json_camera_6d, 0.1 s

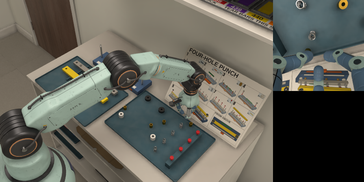R 228 103 1347, 0 69 72, 3 -72 69, 21, tips 0 -19 146, 16 9 146, -16 9 146. Base. Camera 1125, 0 -69 -73
{"arm": {"position": [0.228, 0.103, 1.347], "rotation": [-0.999, -0.020, 0.025, 0.032, -0.724, 0.689], "gripper": 0.021, "thumb": [0.000, -0.019, 0.146], "index": [0.016, 0.009, 0.146], "middle": [-0.016, 0.009, 0.146]}, "base": [0.000, 0.000, 0.000]}

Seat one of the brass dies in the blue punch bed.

{"arm": {"position": [0.251, 0.116, 1.343], "rotation": [-0.997, 0.060, -0.051, -0.079, -0.719, 0.690], "gripper": 0.021, "thumb": [0.000, -0.019, 0.146], "index": [0.016, 0.009, 0.146], "middle": [-0.016, 0.010, 0.146]}, "base": [0.000, 0.000, 0.000]}
